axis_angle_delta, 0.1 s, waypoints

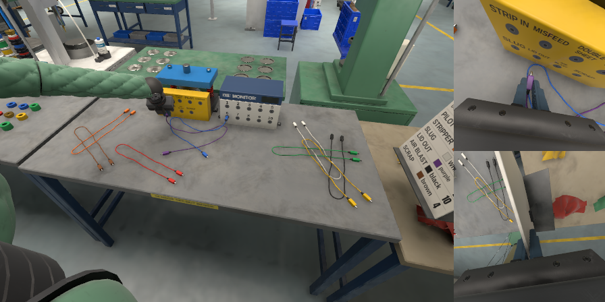R 775 -478 380, -3 20 -98, 13 -97 -20, 4. L 850 585 69, 44 14 -89, 31 -95 1, 12. Base. Head 19 45. Camera 142 27 668, 67 24 -71, 33 -94 0

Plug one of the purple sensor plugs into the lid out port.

right position: 0.1 0.0 0.3; rotation: -0.13 -0.08 0.99 0.4; gripper: 0.0
left position: 2.5 0.9 -1.4; rotation: 0.14 -0.26 -0.96 11.1; gripper: 0.6
base: 0.0 0.0 0.0
head: -0.6 0.0
